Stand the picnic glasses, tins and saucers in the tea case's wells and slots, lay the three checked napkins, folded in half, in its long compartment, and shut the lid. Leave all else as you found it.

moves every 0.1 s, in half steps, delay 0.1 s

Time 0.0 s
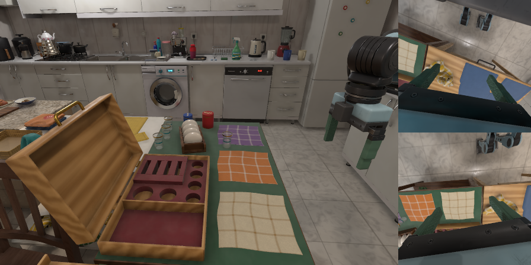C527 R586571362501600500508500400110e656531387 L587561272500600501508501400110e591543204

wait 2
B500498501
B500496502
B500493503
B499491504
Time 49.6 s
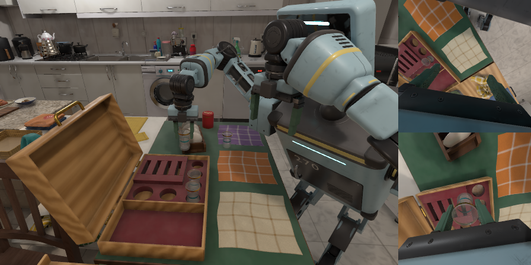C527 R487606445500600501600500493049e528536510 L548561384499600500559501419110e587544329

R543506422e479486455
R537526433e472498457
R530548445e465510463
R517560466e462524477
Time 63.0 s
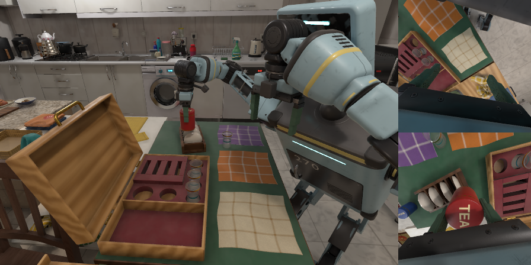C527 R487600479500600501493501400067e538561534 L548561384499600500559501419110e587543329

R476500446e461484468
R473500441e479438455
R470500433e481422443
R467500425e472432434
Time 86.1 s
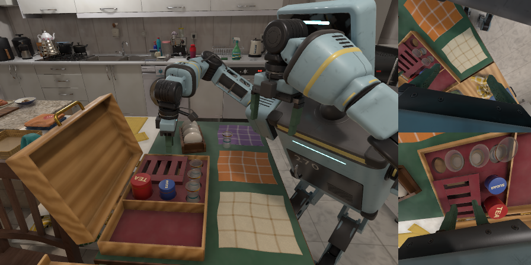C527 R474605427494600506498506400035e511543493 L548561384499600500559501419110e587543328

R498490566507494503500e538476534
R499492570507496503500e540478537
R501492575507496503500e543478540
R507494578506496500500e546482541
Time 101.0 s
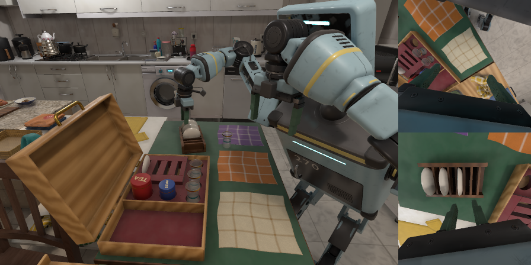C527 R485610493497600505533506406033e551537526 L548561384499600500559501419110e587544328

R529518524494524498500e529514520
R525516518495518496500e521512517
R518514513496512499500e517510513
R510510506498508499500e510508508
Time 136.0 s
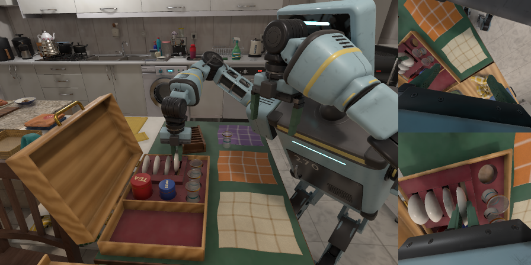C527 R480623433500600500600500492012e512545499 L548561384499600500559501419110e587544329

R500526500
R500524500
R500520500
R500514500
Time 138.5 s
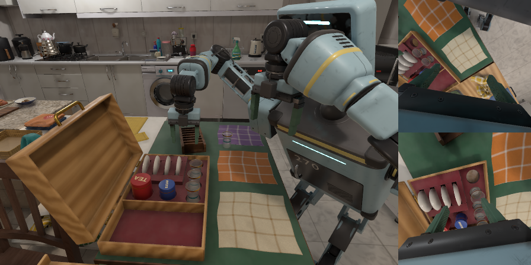C527 R488603434500600500600500492075e520539503 L548561384499600500559501419110e587543328

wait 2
R500500500
hold
B497499500
B489495499
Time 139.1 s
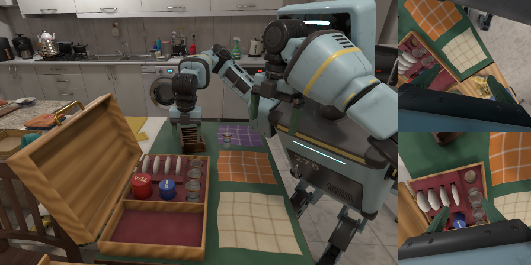C527 R489602434500600500600500492075e521538504 L548561384499600500559501419110e587543328

B478490497
B467484495
B457480494
B449476493
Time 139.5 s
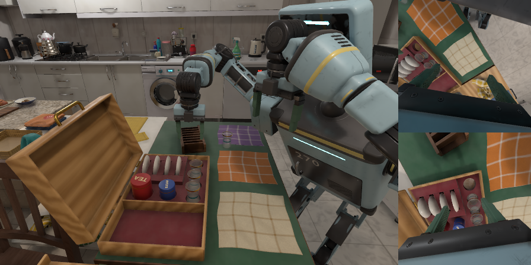C527 R494602442500600500600500491075e526538513 L552561392499600501558501419110e591543337

B444474493
B442473492
B443474492
B444475492
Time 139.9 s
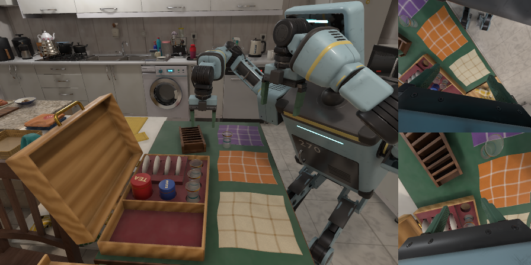C527 R507602468500600500599500489075e540538537 L564561417499600500557501418110e602543360

B449476493
B457480494
B466484496
B477489497
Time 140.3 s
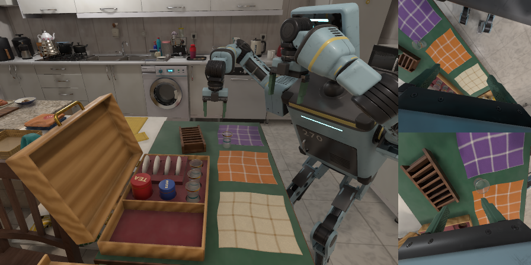C527 R520602493500600500599500487075e555538561 L577561440499600500555500416110e612543382

B489495499
hold
hold
hold
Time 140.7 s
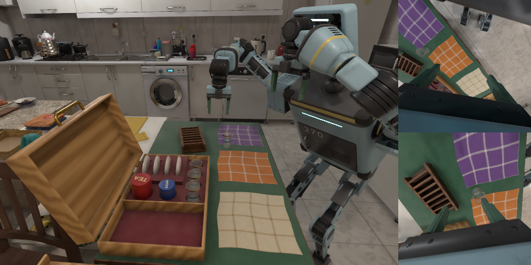C527 R524602499500600500599500487075e559538567 L580561446499600500554500416110e616543388

hold
hold
hold
hold
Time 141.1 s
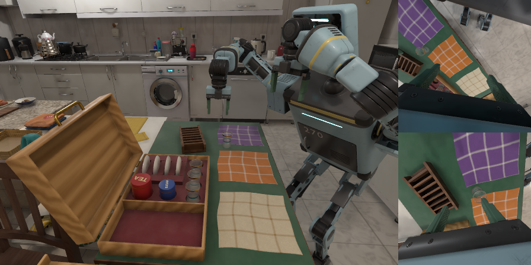C527 R524602499500600500599500487075e559538567 L580561446499600500554501416110e616543388

hold
R499500502
R498498506500502500500
R498498510500504500500
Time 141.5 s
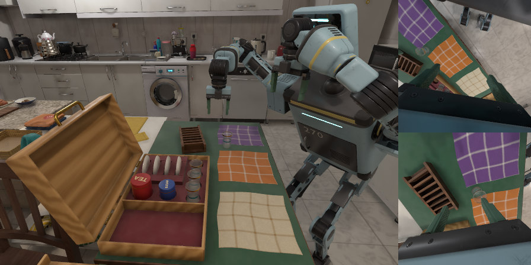C527 R524602499500600500599500487075e559538567 L580561446499600500554501416110e616543388

R497498514497504501500
R495496518497506501500e511504517
R496496522497508501500e513502518
R496496526497510501500e514504520
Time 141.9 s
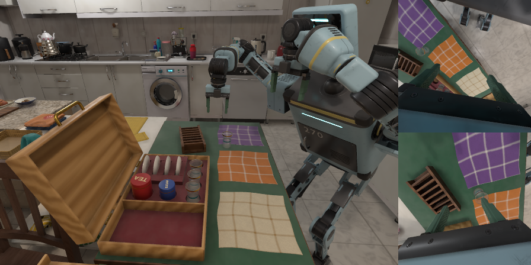C527 R523602502500600499599500483075e560539570 L580561446499600500554501416110e616543388

R495496530498510499500e516508525
R495496535496510499500e515514527
R497498535496512500500e518518532
R498500538496514500500e519520533
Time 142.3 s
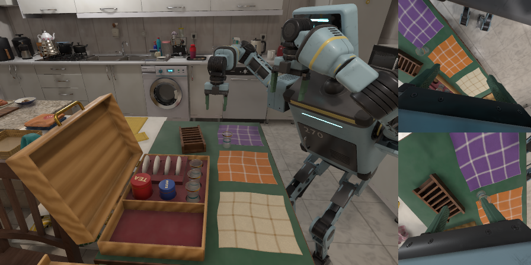C527 R522601508500600496597500476075e563541575 L580561446499600500554501416110e616543388

R498502538494512498500e519522533
R499504536493512497500e517526534
R499508536493514497500e517530534
R502510533493512497500e515534534
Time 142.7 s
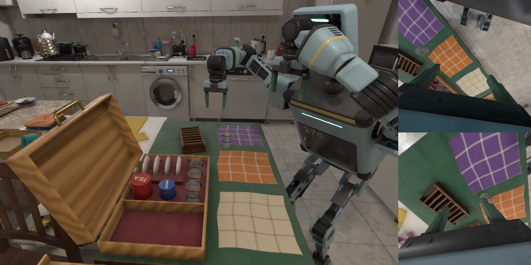C527 R522601517500600491594497466075e568547583 L580561446499600500554501416110e616543388

R506512530491512495500e513540533
R507516526491510495500
R507520522491508495500
R507522515490508494500e506548524
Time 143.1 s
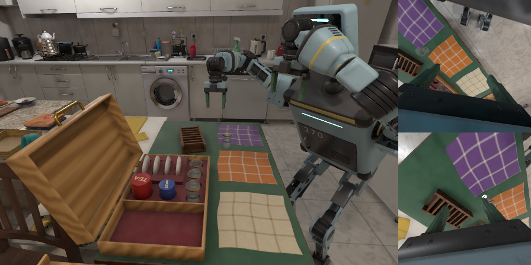C527 R523604523502599484591491459075e571555590 L580561446499600500554501416110e616543388

R509522510490506492500e500554522
R510524502490504492500e494554515
R508524495490502492500e491552512
R509524488492500493500e487550506
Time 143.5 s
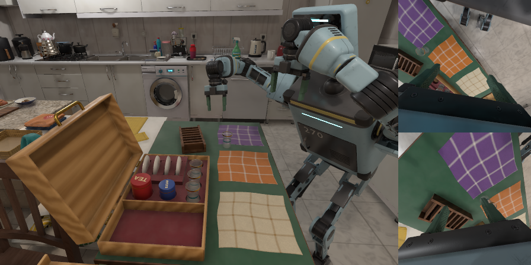C527 R525609524507597476588483456075e571566595 L580561446499600500554501416110e616543388

R512524481492498493500e481552499
R512522475492494493500e478550496
R511518470494492493500e475548493
R511516466496492494500e471542487
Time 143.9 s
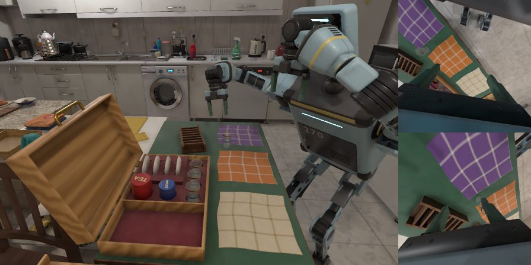C527 R527614520513595470588476460075e568577595 L580561446499600500554501416110e616543388

R510514463497490497500e468534483
R511510461499488497500
R511506459499488497500
R511504459500488500500e468516473 Le500500500
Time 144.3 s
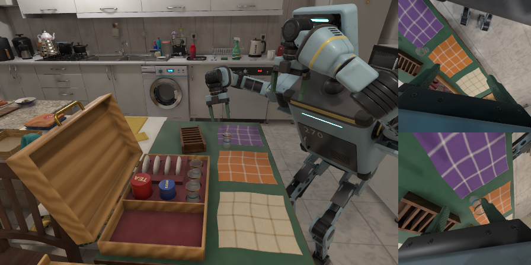C527 R529616512518594470590473467075e561585591 L580561446499600500554501416110e616543388

R511500459501486503500e465506474
R512496457505484504500e463504469
R511496459507486505500e462500464
R509494465507488505500e467492468
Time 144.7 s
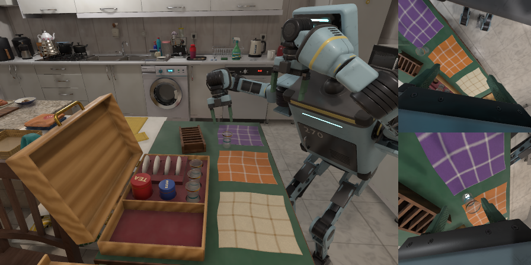C527 R531616504519594473593474475075e554588585 L580561446499600500554501416110e616543388

R510492469509488505500e471488470
R509490471508488507500e473484470
R507490475508490507500e477482472
R506490479509490510500e478480472
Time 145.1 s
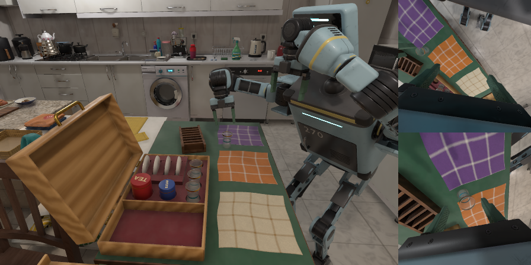C527 R533615497517597480596480482075e547585578 L580561446499600500554501416110e616543388

R505490481509490510500e482476474 Le502498501
R505488482509492510500e485474473
R503488486510494508500e487476478
R502488490510494508500e489476479
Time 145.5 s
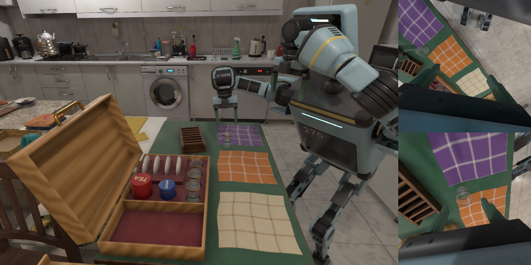C527 R535612493510599489599488488075e543580572 L580561446499600500555501416110e616543388

R501490492509496510500e492476482
R500490494507496509500e495476485
R500490496506496507500e497476486
R500492496506498507500e496482488
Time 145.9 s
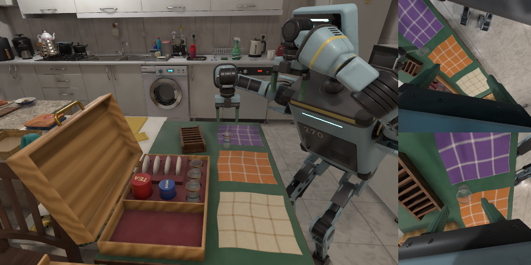C527 R535610491505600495599495491075e541575568 L580561446499600500554501416110e616543388

R501494496504498506500e497488490
R501494498505498504500
hold
R498498499501500503500
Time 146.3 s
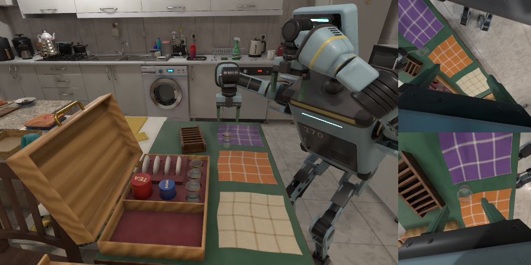C527 R535609491501600500600499493075e540572566 L580561446499600500554501416110e616543388

hold
hold
R500504500
R500512500
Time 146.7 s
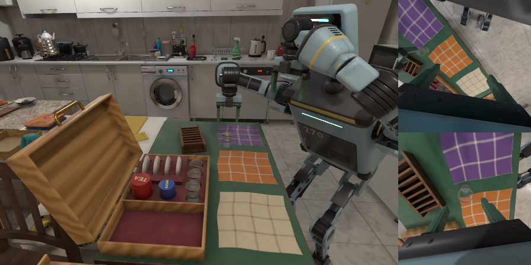C527 R535609490500600500600500493075e540572565 L580561446499600500554501416110e616543388

R501526498
R501538498e501506503
R499548497
R499552497
